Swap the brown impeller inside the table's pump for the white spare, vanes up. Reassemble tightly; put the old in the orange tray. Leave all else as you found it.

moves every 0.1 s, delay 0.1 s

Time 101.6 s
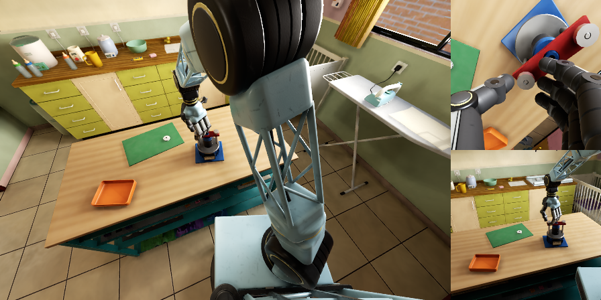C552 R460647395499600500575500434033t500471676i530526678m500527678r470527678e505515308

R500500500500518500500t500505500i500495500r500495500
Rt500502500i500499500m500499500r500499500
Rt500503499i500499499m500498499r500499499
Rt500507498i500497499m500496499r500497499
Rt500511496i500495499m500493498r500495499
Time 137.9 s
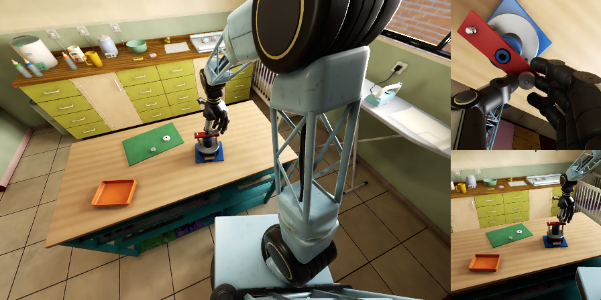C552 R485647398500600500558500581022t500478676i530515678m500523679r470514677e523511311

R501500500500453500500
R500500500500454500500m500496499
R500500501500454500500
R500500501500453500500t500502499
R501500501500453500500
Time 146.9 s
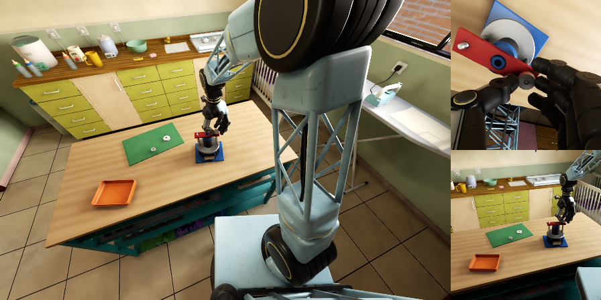C552 R485647398500600500576500565022t500478675i530516677m500523679r470515677e524511312

R500501500499453500500t500504499i500501500m500494498r500501500
R500501500499453500500t500503499i500501500r500502500
R501501500500453500500t500502499m500495498
R501500500500453500500
R500500500500453500500t500505499m500494499r500499500e513501506
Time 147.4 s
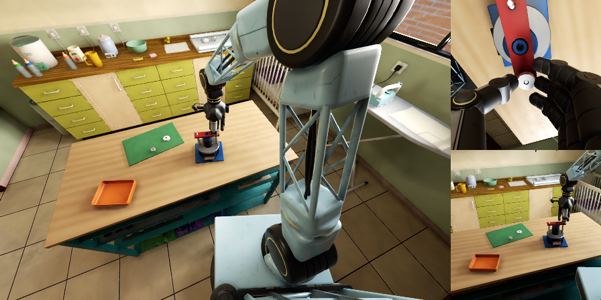C552 R486647398500600500502500600022t500477675i530518677m500523678r470517677e529511314

R500501500500454500500t500507498i500499500m500492498r500498500
R501500500500454500500t500508498i500498500m500492498
R500500500500453500500
R500501501500453500500t500505498
R500501500500453500500t500503499i500501500m500494498r500501500
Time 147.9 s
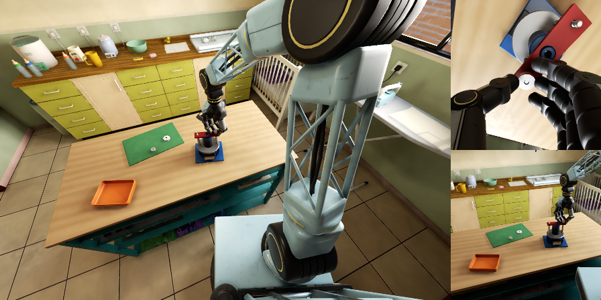C552 R486647398500600500427500568021t500478675i530516677m500523679r470516677e535511317

R500501500500454500500t500502500i500502501m500494499
R500501500500454500500t500501500m500495499r500502501
R500501500500453500500
R500501500500453499500i500502500
R500501500500453499500t500501500m500496499r500501500
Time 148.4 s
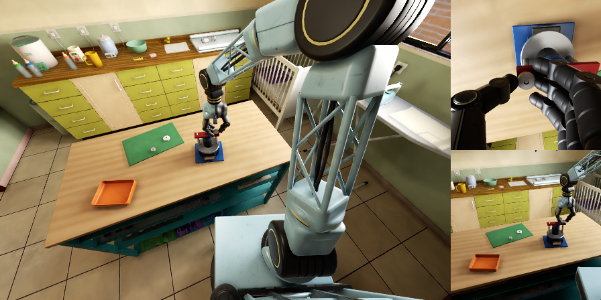C552 R486647399500600500400500490022t500477676i530518678m500522679r470517678e540512319

R501501500500453500500
R501501500499453500500t500501500
R500501500499453500500
R500501501500452500500
R500501500500452500500
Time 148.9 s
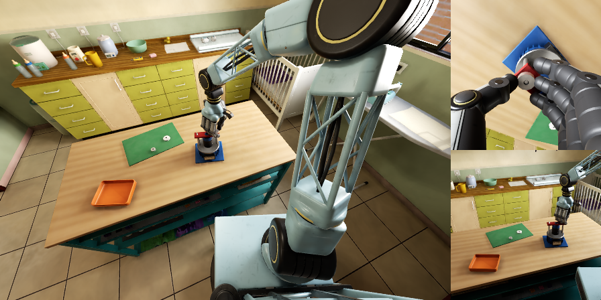C552 R486647398500600500442500419023t500476676i530519678m500522679r470518678e547514323

R500501500500452500500
R500501501500451500500
R500500500500451500500
R500501500500454500500m500497499
R500501501500464500500t500501500m500499500
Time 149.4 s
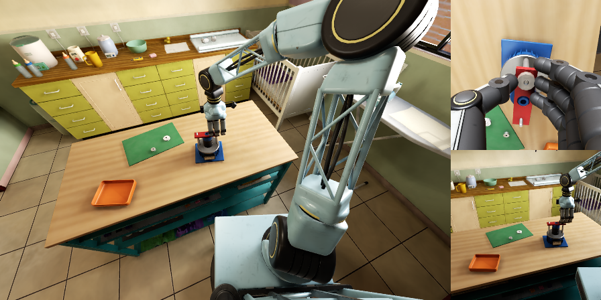C552 R485647398500600500525500403023t500476676i530519678m500522679r470518678e555517328

R500501500500475500500t500499500m500501500
R500500500500488500500i500501500r500501500
R500500500500496500500t500498500i500502500m500501500r500502500
R500500500t500498500i500502500r500502500
Rt500496500i500504500m500503500r500504500
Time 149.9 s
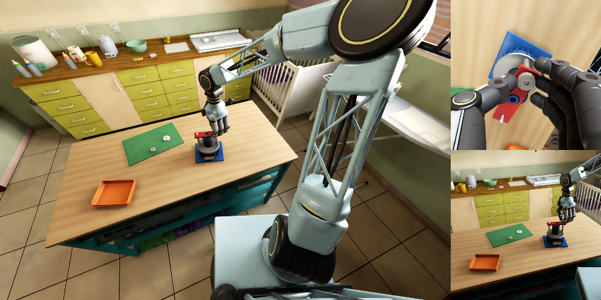C552 R485647399500600500554500416026t500475676i530521678m500524679r470519678e559519331

R500500500500501500500t500496500i500506500m500504500r500507500
R500500500500507500500m500503499
R500500500500516500500m500501499
R500499499500529500500r500502500
R500499500500540500500
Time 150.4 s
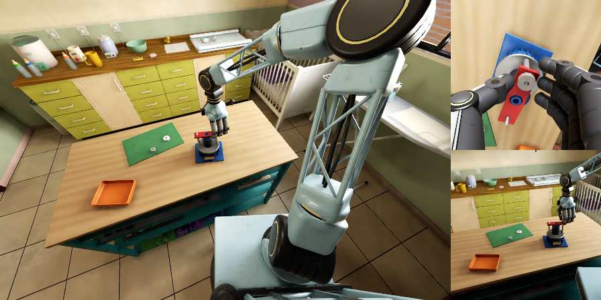C552 R485647399500600500540500408033t500471676i530526678m500527678r470526678e558519331

R500499500500547500500
R501500500500548500500
R501500499500548500500
R500499499500548500500
R500499500500548500500
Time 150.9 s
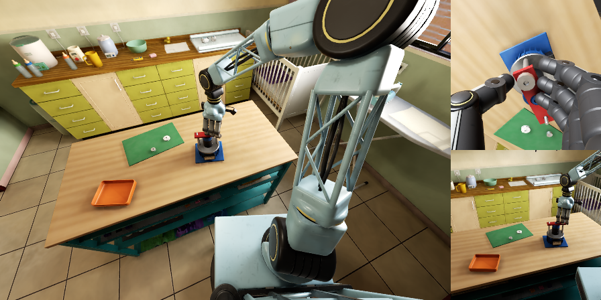C552 R486647398500600500458500409033t500471676i530527678m500527678r470527678e550515325

R500500500500548500500
R500500500500548500500
R500500500500548500500
R500500500500547500500
R500500499500547500500
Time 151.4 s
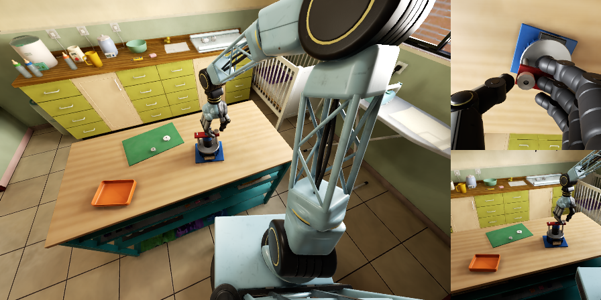C552 R486647398500600500404500473033t500471676i530527678m500527678r470527678e542513321

R500499499500546500500
R500499499500546500500
R500500500500546500500
R500500500500546500500
R500500500500546500500
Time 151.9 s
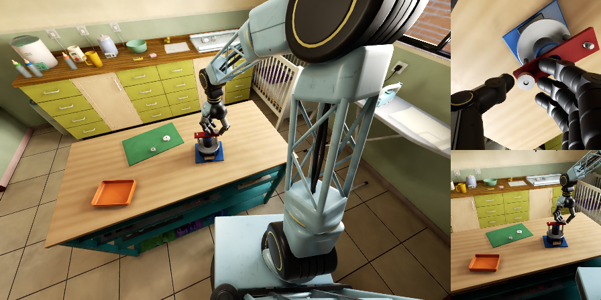C552 R486647398500600500416500554033t500471676i530527678m500527678r470527678e536512318

R501500500500546500500
R500500500500546500500
R500500500500546500500
R500500500500546500500
R500500500500546500500
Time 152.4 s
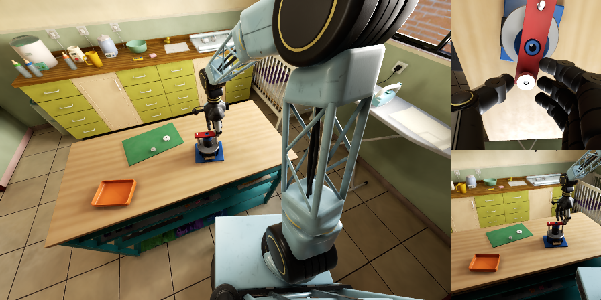C552 R485647398500600500484500599033t500471676i530527678m500527678r470527678e531511315

R500499500500546500500
R500499499500546500500
R500500500500546500500
R500501500500546500500
R500500500500546500500
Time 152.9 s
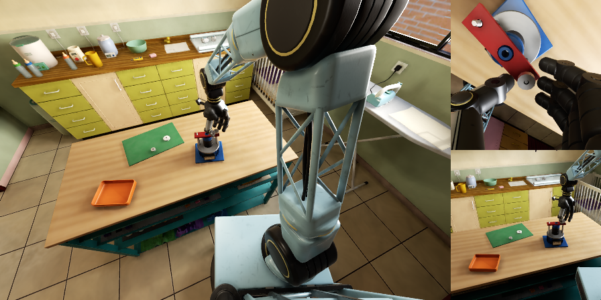C552 R485647398500600500562501578033t500471676i530527678m500527678r470527678e526511313

R500500500500546500500
R500499500500546500500
R499500500500546500500
R500500500500546500500
R500500500500547500500
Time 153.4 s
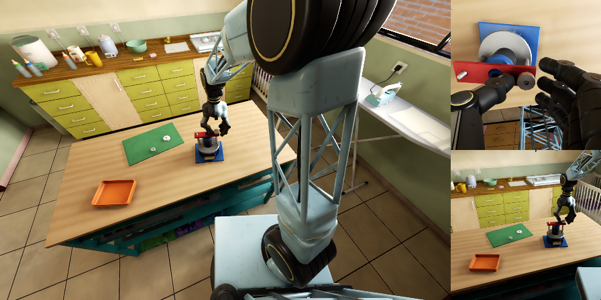C552 R485647398500600500600500506033t500471676i530527678m500527678r470527678e522511311

R500500500500547499500
R500500500500546499500
R500500500500546500500
R501500500500544500500t500503499i500498500m500498500r500498500
R501500500500535500500t500506499i500495500m500495500r500495500
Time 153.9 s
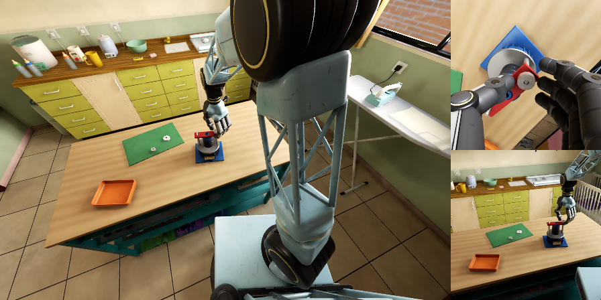C552 R485647398500600500571500430033t500471676i530527678m500527678r470527678e516512308

R500500500500523500500
R500500500500512500500t500505500i500495500m500495500r500495500
Rt500502500i500499500m500499500r500499500
Rt500506498i500498499m500497499r500498499
Rt500510496i500496498m500494498r500496498
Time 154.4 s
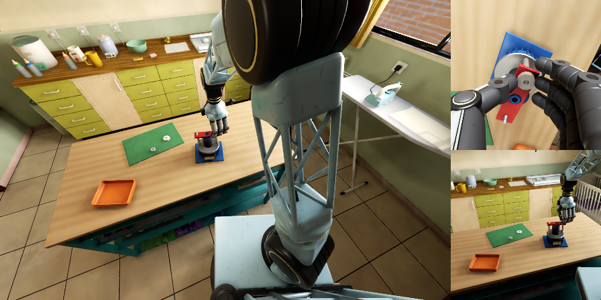C552 R485647398500600500547500412024t500476676i530521678m500523678r470521678e514512307

R501500500500497500500t500511496
R501500500500489500500t500511496i500496499m500493498r500496499
R501500499500479500500
R501500499500467500500m500492498r500498500
R501500499500458500500i500499500
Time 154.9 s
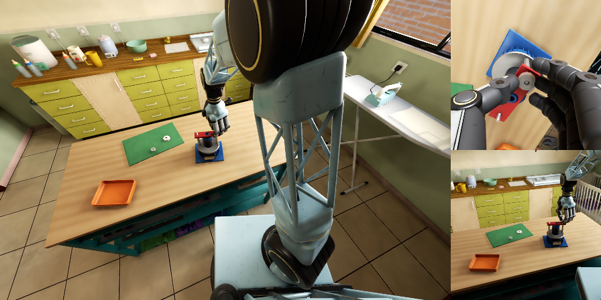C552 R485647399500600500565500424021t500478675i530516676m500523678r470516676e515512308

R501500500500454500500i500499500r500499500
R501500500500453500500m500491498
R501500500500453500500t500510497
R501500499500453500500
R501500500500453500500t500509497
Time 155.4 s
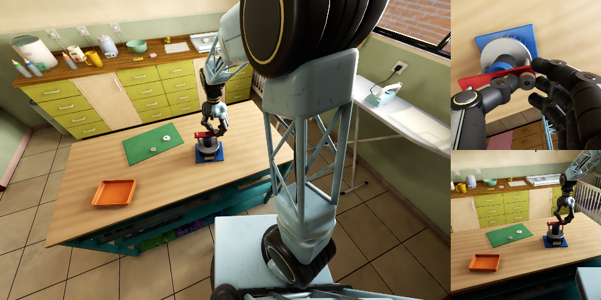C552 R485647398500600500600500495021t500479675i530515676m500523678r470515676e519511310

R502500500500453500500t500508497m500491497
R502500500500453500500t500507498i500501501m500492498r500501501
R502500500500453500500t500506498e514499506
R501500500500453500500m500493498
R501500501500454501500i500501500r500501500
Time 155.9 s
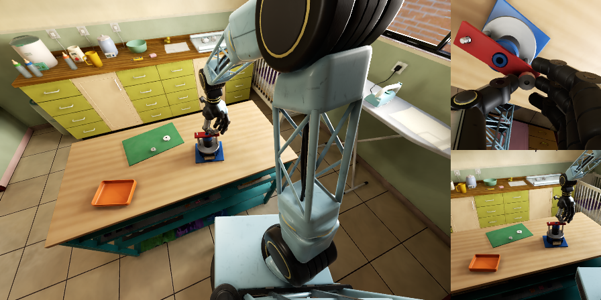C552 R485647398501600500571500571022t500478675i530516677m500523678r470516677e525511312

R501500501500454501500t500505498
R501501501500453500500t500505499i500501500m500494498r500501500
R501501501500453500500
R501500501500454500500t500507498m500493498
R501500501500454500500r500499500
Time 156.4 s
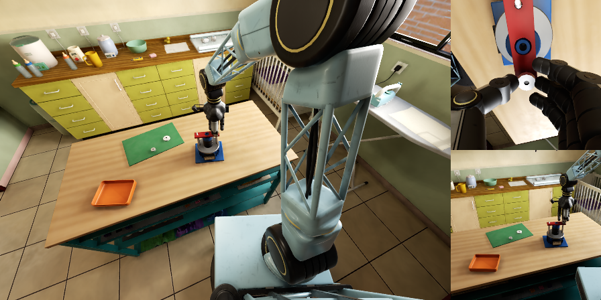C552 R486647398500600500495500600022t500478676i530517677m500523678r470517677e530511315

R500501500500453500500
R500501501500453500500
R500500501500454500500t500506498m500494498r500501500
R500500501500454500500
R500501501500454500500t500505498
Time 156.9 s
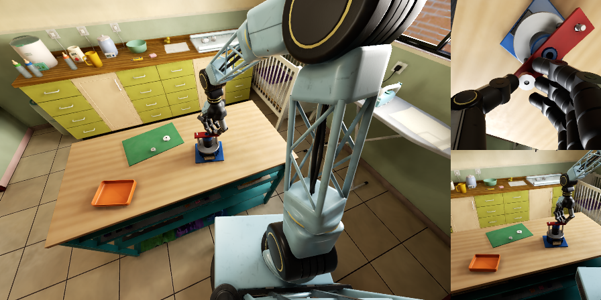C552 R486647398500600500422500563022t500478675i530517677m500523678r470517677e535512317

R500501500500454500500
R500501500500454500500t500506498
R500501500500453500500t500508498i500499500m500492498r500499500
R500501501500453500500
R500500500500454499500r500498500
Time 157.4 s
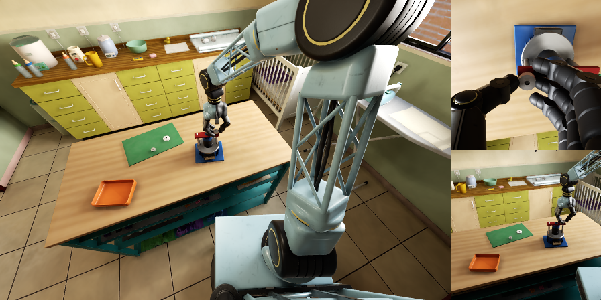C552 R486647398500600500401500484022t500478675i530517677m500523678r470517677e541512320

R499501500500454499500
R499501500500453500500t500505498m500493498r500500499
R500501500499452500500t500503499i500502500m500494498r500502500
R500501500500451500500t500502500i500502501m500495499
R500501500500451500500r500502501
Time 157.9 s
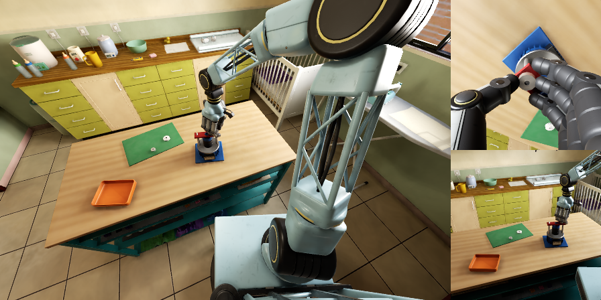C552 R486647399500600500447500415022t500478675i530517677m500523678r470517677e547514324

R500501499500452500500t500504498m500493498
R500501500500452500500t500504498
R500501500500451500500t500504499m500494499
R500501500500451500500t500503500m500495499
R501501500500459499500t500501500m500498500
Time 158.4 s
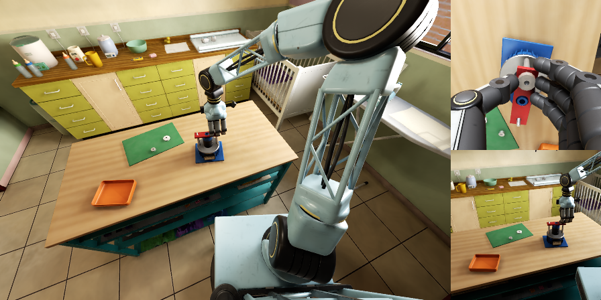C552 R485647399500600500532500405022t500478676i530519678m500523678r470518677e555517329

R501501500500471499500t500500499m500500499e518510513
R500501500500484500500t500499500i500501500m500501500r500501500
Ri500502500
Rt500499500m500501500r500502500
Rt500497500i500503500m500502500r500503500
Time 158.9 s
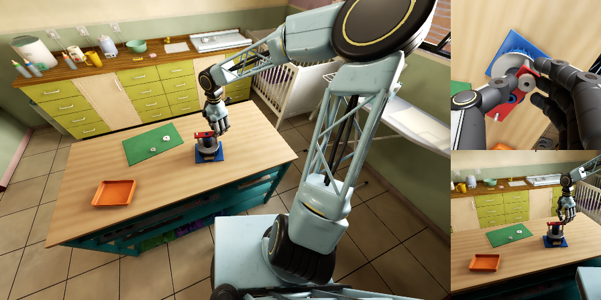C552 R485647399500600500564500423025t500476676i530520678m500525678r470519677e562521334

Rt500494500i500506500m500505500r500506500
R500500499500504500500t500495500m500504500r500506501
R500500499500512500500i500505501m500501500
R500500500500523500500m500499500r500503501
R500499500500536500500i500501500r500502500
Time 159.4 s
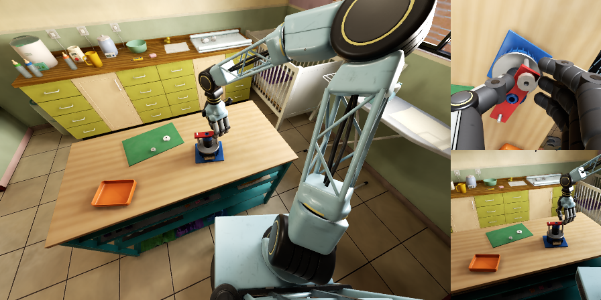C552 R485647399500600500554500416034t500471676i530526678m500529678r470526678e562520333

R500499499500545500500
R500499499500548500500
R500500500500549500500
R501500500500549500500i500501500
R500500500500548500500
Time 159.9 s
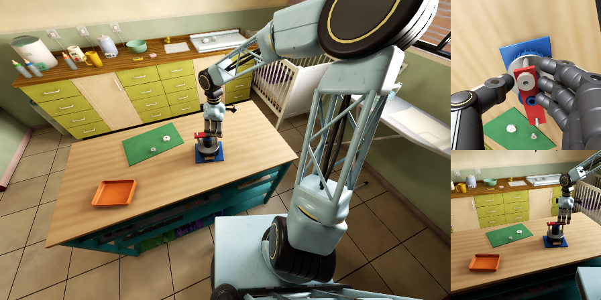C552 R485647398500600500476500403034t500471676i530526678m500528678r470527678e553516327

R500499500500548500500
R500499500500549500500
R501500499500548500500
R501500499500547500500
R501500500500546500500
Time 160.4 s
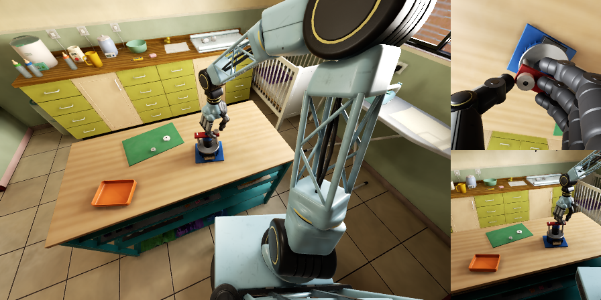C552 R486647398500600500410500456034t500471676i530527678m500528678r470527678e545514322

R500500500500546500500
R500500500501547500500
R500499500501547500500
R500499499500546500500
R500500500500546500500
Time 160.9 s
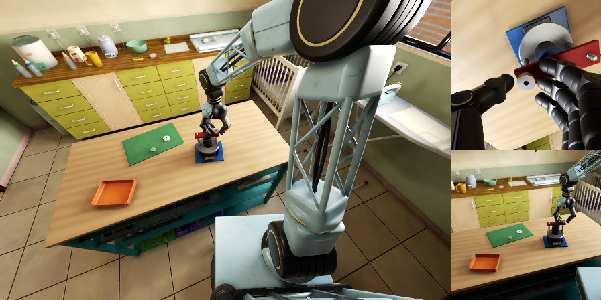C552 R486647398500600500408500538034t500471676i530527678m500528678r470527678e538512319

R500501500500546500500
R500500499500546500500
R500500499500546501500
R500500500500546500500
R500500500500547500500
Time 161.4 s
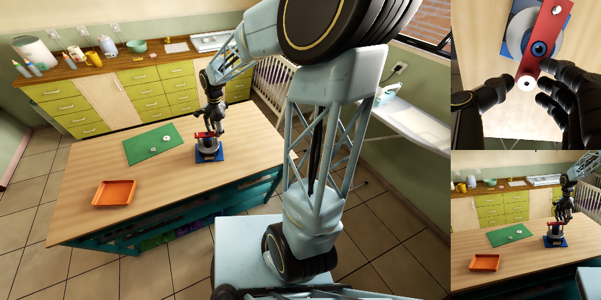C552 R486647398500600500466500594034t500471676i530527678m500528678r470527678e533511316

R499499500500546500500t500501500i500499500m500498500r500499500
R500499500500539500500t500504500i500496500m500495500r500496500
R500500500500529500500t500505500i500495500m500494500r500495500
R500500500500516500500t500505500i500495500m500494500r500495500
R500500500501506500500t500501500i500500499m500499500r500499500
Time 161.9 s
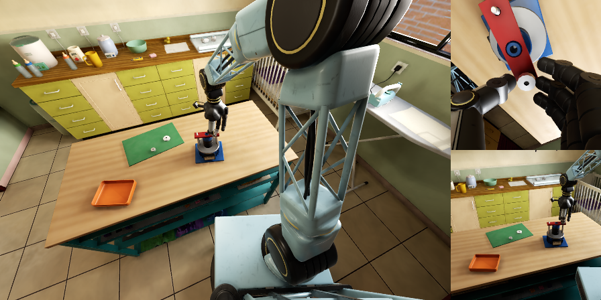C552 R485647398500600500533500594026t500474676i530524678m500523679r470523678e528511314

Rt500503499i500500499m500498499r500499500
R500500499500500500500t500507497i500498499m500495498r500498499
Rt500511496i500495499m500493497r500495498
hold
R501499500500493500500t500510497i500495499m500491497r500496499
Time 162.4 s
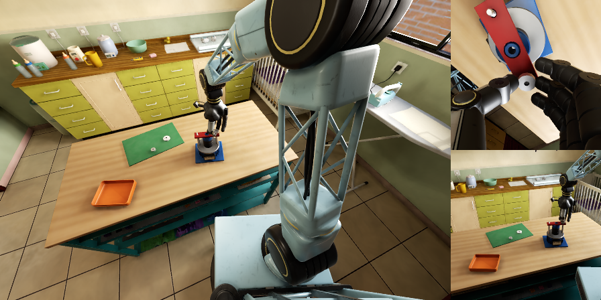C552 R485647398500600500535500594022t500478675i530520677m500523678r470519677e528511314

R501499501500484500500t500509497
R501499501500471500500m500490498r500498500
R501500501500461500500m500489497
R501500501500455500500t500509497i500499500r500499500
R501500501500453500500r500499500
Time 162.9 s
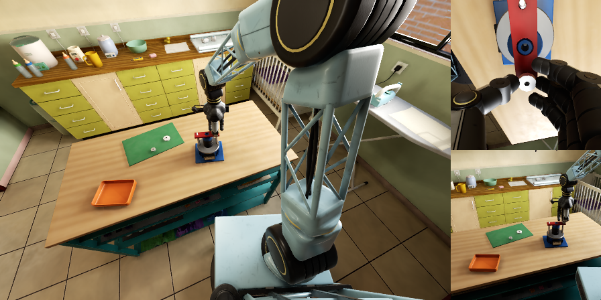C552 R485647398500600500491500600021t500479675i530516676m500523678r470516676e530511315

R500500501500453500500
R500500501500453500500
R500500501500453500500
R500500501500453500500t500508497m500490497e514503508
R500500501500453500500
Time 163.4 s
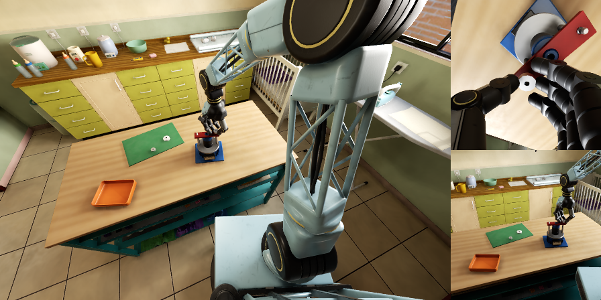C552 R486647398500600500420500559021t500478675i530516676m500523678r470515676e535512317

R500500501500453500500r500501500
R499500501500453499500t500508498m500491498
R499500501500453499500
R499500501499453500500
R500500501499453500500t500508497i500501500
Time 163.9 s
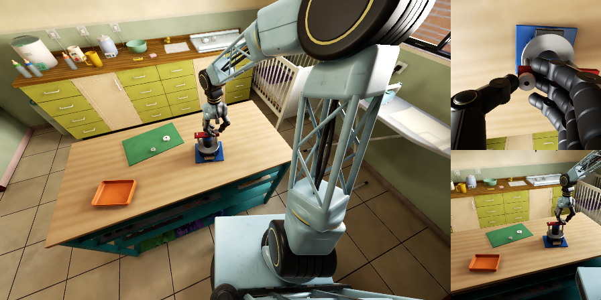C552 R486647398500600500402500480022t500478675i530516676m500523679r470516676e542513320

R500500501500452500500t500507498i500501501
R499500500500451500500t500505499i500502501m500493498r500501501
R499500500500451500500t500504499
R499501500500451500500r500502501
R499500500500452500500t500503498i500502500m500494498
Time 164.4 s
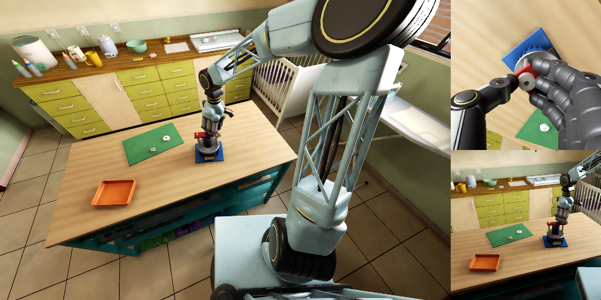C552 R486647399500600500452500412022t500478676i530517677m500523679r470517677e549515324

R500500500500452500500t500502499r500502500
R500500500500451500500t500503499
R500499500500451500500t500505499m500493498r500500499
R500498500500454500500t500509497i500498499m500492497r500498499
R499497500500464500500t500510496i500497499m500491497r500497499
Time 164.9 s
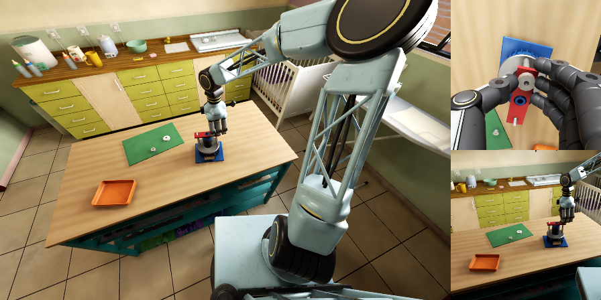C552 R485647399500600500537500407022t500477676i530519677m500523679r470518677e558518330

R500496499500476500500e516508510
R500497499500488500500t500509497m500490497e513506508
Rt500508497i500499500r500499500
Rt500507498
hold
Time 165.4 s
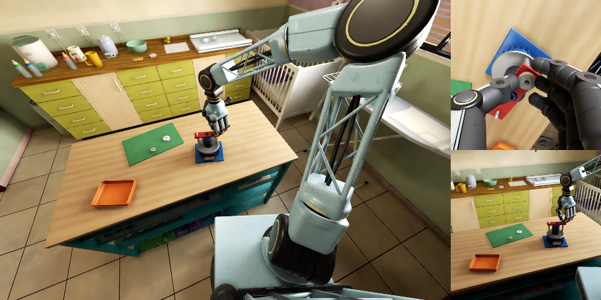C552 R485646399500600500564500423021t500478675i530516676m500523679r470516676e564522334

Rt500505498m500493498
R500499500500501500500t500502499m500498499
R500500500500503500500t500500499i500501500m500501500r500501500
R501501499500505500500t500499500
R501501499500509500500i500502500m500501500r500502500
R500501499500517500500t500499500i500502500r500502500
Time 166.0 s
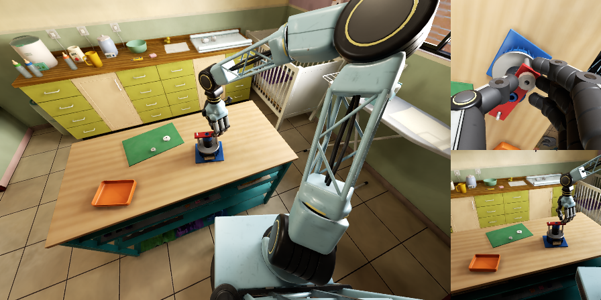C552 R485647399500600500560500420024t500477675i530516676m500524679r470516676e564522334

R500502500500526500500t500497500i500504500m500504500r500504500
R501502500500536500500t500494500i500507501r500507501
R501501500500544500500t500494500i500507501m500502499r500507501
R501499500500548500500t500496500i500506501r500506501
R500499500500549500500t500499500r500504501
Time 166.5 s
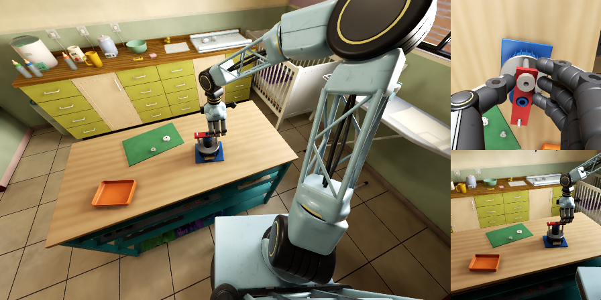C552 R485647398500600500512500401033t500472676i530523677m500528679r470523677e557518330

R500500500500549500500i500502501
R500500500500549500500
R500499500500549500500
R500499499500549500500
R500500499500548500500
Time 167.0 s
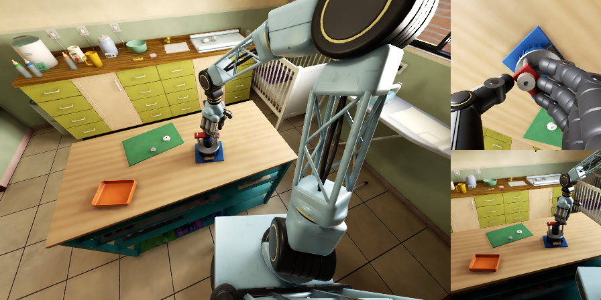C552 R486647399500600500431500428034t500470676i530527678m500527678r470526678e548515324

R500500500500547500500
R500500500500546500500
R500500500500546500500
R500500500500546500500
R500499500500547500500
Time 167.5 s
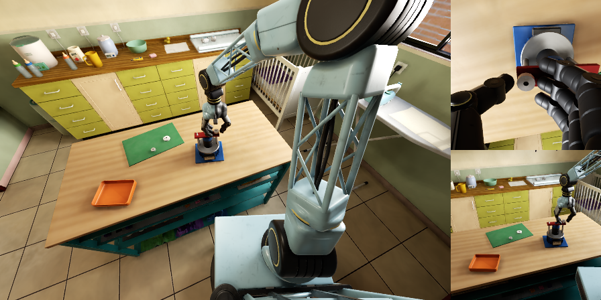C552 R486647398500600500400500505034t500470676i530527678m500527678r470526678e541513320

R500499499500544500500t500501500i500498500m500498500r500499500
R500500499500535500500t500504500i500495500m500495500r500496500
R500500499500524500500m500495500
R501500500500512500500t500504500i500495500m500495500r500496500
Rt500504500m500496500r500496500
